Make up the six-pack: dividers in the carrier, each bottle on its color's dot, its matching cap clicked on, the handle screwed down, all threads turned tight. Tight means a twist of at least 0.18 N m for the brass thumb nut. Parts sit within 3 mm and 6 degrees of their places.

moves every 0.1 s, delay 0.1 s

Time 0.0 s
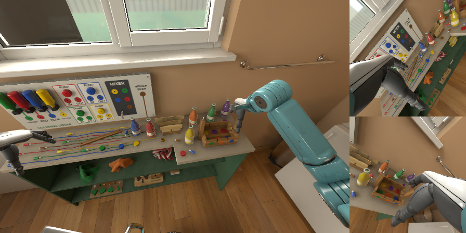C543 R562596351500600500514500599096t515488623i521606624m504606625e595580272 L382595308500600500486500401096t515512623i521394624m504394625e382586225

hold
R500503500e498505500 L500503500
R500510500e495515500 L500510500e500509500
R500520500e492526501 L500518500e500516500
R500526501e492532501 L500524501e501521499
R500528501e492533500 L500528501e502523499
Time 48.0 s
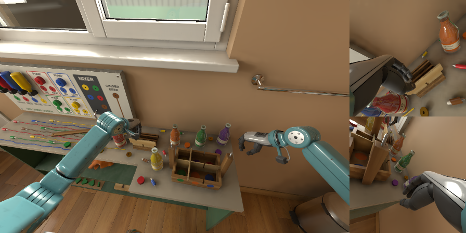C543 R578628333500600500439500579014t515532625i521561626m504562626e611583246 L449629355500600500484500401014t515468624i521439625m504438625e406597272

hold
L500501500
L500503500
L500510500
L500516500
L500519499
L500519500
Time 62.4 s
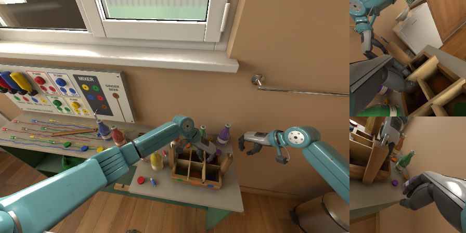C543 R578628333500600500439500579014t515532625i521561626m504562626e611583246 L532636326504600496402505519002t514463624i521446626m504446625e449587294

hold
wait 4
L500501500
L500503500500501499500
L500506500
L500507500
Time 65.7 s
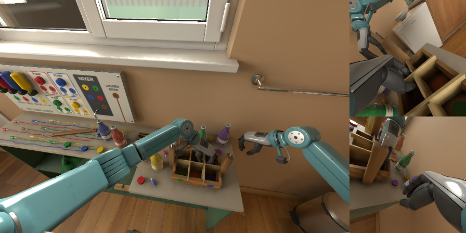C543 R578628333500600500439500579014t515532625i521561626m504562626e611583246 L532640326505600496402506520014t515468625i521439626m504439626e450587293

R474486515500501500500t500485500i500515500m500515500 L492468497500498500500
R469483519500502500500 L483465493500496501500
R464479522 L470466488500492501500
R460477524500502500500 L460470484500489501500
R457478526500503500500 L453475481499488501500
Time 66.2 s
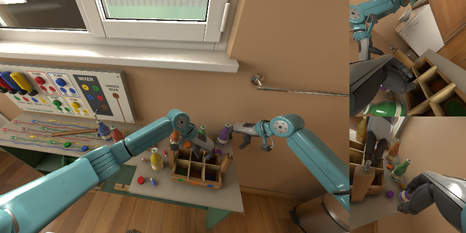C543 R564620341500600500441500581044t515517625i521576626m504577626e604584257 L525624324504600497401505513014t515468625i521439626m504439626e439587295

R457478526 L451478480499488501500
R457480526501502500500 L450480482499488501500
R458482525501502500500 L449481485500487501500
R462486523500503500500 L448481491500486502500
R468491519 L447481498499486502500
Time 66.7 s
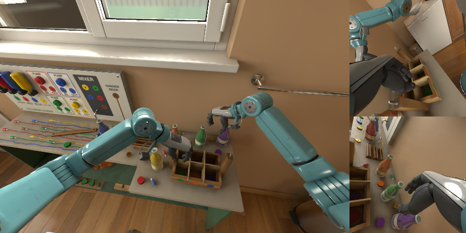C543 R542609354500600500444500583046t515516625i521577626m504577626e589581274 L500613315504600498400504491014t515468625i521439626m504439626e413589287

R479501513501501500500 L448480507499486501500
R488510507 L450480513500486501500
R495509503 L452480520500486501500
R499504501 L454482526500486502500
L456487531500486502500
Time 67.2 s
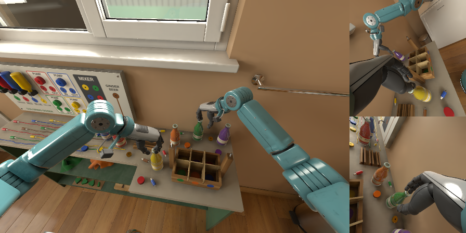C543 R532610360500600500446500584046t515516625i521577626m504577626e580579280 L473602319502600499406502466014t515468625i521439626m504439626e391581279

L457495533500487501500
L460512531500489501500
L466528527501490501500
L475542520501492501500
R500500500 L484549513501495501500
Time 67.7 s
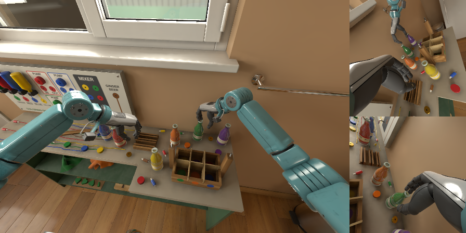C543 R532610360500600500446500584046t515516625i521577626m504577626e580579280 L452604334501600499416500446014t515468625i521439626m504439626e382575274

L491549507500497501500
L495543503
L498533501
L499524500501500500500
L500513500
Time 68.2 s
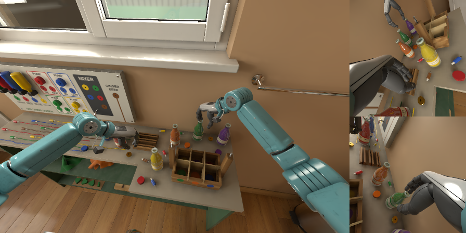C543 R532610360500600500446500584046t515516625i521577626m504577626e580579280 L447627338500600499419499442014t515468625i521439626m504439626e384581269

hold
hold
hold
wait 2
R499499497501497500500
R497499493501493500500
